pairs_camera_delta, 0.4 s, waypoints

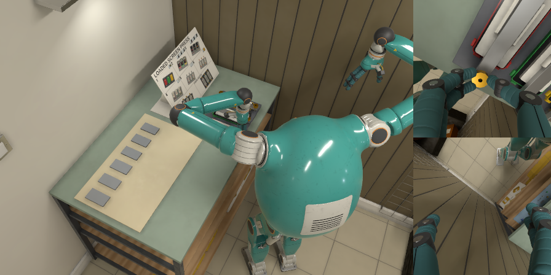R 662 -233 1595, 0 62 79, -97 18 -15, 126, tips 0 -75 146, 12 74 147, -12 74 147. L 161 -36 1811, 0 61 79, -3 -79 61, 14, tips 0 15 145, 12 -16 146, -12 -16 146. Base. Camera 2262, 0 -62 -79

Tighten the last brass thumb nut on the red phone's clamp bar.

R: position x=+0 y=+0 z=+0 | L: position x=+2 y=+0 z=-1 rotation rx=+0.2 ry=+32.4 rz=+41.8 grip=-14 thumb thumb_x=+0 thumb_y=-21 thumb_z=-10 index index_x=+0 index_y=+17 index_z=-7 middle middle_x=+0 middle_y=+16 middle_z=-6 | base forward=+0 left=+0 turn_left=+0.0
